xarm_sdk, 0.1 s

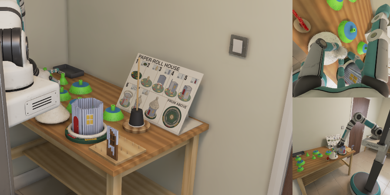R 572 366 142, 66 1 -75, 0 -100 -1, 34, tips 0 -24 144, 107 -35 135, 16 21 145, -15 20 145, -109 -36 132. Base. Camera -641 -921 840, 78 49 -38, 55 -83 5
arm.set_servo_cartesian([571.7, 366.1, 141.6, -179.6, -41.6, -0.2])
arm.set_gripper_position(184)
arm.move_thumb(0.0, -23.9, 144.3)
arm.move_index(106.9, -34.9, 134.5)
arm.move_middle(15.5, 21.3, 144.7)
arm.move_ring(-15.0, 20.2, 145.0)
arm.move_little(-109.3, -35.6, 132.4)
base.move(0.0, 0.0, 0.0)

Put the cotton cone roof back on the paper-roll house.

arm.set_servo_cartesian([571.7, 366.1, 141.5, -179.6, -41.5, -0.1])
arm.set_gripper_position(176)
arm.move_thumb(0.0, -25.9, 146.3)
arm.move_index(112.9, -36.9, 129.5)
arm.move_middle(16.5, 22.3, 146.7)
arm.move_ring(-15.0, 21.2, 147.0)
arm.move_little(-113.3, -36.6, 129.4)
